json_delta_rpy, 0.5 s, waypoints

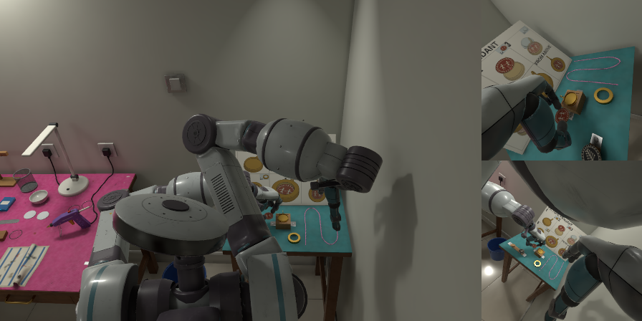R 330 -387 382, 0 0 -100, 100 0 0, 119, tips 21 -14 152, 30 130 154, 6 130 155. L 624 -234 63, 0 2 -100, -64 77 2, 16, tips 24 -32 134, 26 -83 136, 8 -55 82. Base. Camera -424 -147 1145, 80 0 -60, -6 -100 -8

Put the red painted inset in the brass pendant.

{"right": {"position": {"x": 0.1, "y": -0.3, "z": -0.1}, "rotation": {"roll": 0.1, "pitch": 0.0, "yaw": 0.0}}, "left": {"position": {"x": 20.1, "y": -42.8, "z": 9.6}, "rotation": {"roll": -1.2, "pitch": -0.1, "yaw": -16.8}, "grip": 0.01, "thumb": {"thumb_x": 0.4, "thumb_y": -3.7, "thumb_z": -1.3}, "index": {"index_x": 0.6, "index_y": 3.9, "index_z": -1.3}, "middle": {"middle_x": 0.0, "middle_y": 0.4, "middle_z": 0.6}}}
